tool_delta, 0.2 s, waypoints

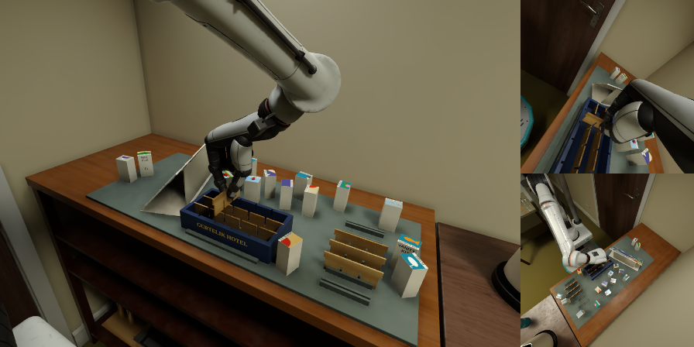R -56 321 536, -5 100 4, -83 -7 56, 0, tips 21 57 176, 23 76 178, 9 64 89, -14 61 79, -31 60 72. Base. Camera 436, 2 46 89, 100 -5 0

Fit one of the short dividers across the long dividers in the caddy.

R498500505500503501501t502513496i502487495m500500500r500500500l501500500 B500500500
